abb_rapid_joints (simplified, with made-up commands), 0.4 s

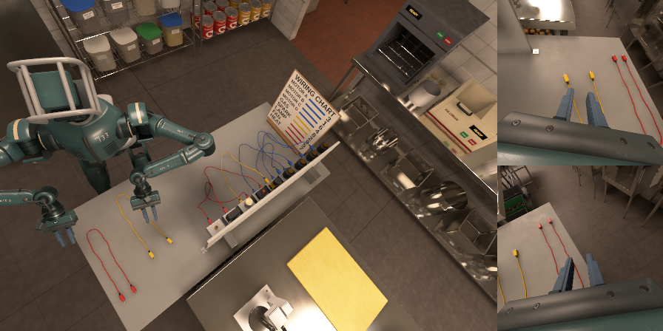R joints 118 47 -114 134 52 -74 95, 467 -158 140, 73 0 -68, 0 -100 0, 24. L joints 109 49 -105 134 51 -78 91, 468 160 136, 73 0 -68, 0 -100 0, 24. Torso joints 332. Base. Camera 740 301 1267, -32 29 -90, 32 93 19
T_ROB_R: MoveAbsJ [117.6,47.2,-113.9,134.2,52.3,-73.7,95.3], v10, fine, tool0;
T_ROB_R: g_MoveTo 24.0;
T_ROB_L: MoveAbsJ [108.8,49.4,-105.2,133.8,50.7,-78.3,91.5], v10, fine, tool0;
T_ROB_L: g_MoveTo 24.0;
Set_torso [332.0];
Set_base [0.0,0.0,0.0];

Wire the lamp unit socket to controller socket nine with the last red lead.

T_ROB_R: MoveAbsJ [117.6,46.9,-113.9,134.0,52.4,-73.9,95.4], v100, fine, tool0;
T_ROB_L: MoveAbsJ [108.7,49.7,-105.2,133.8,50.6,-78.1,91.3], v100, fine, tool0;
Set_base [-1.5,-16.8,-2.3];
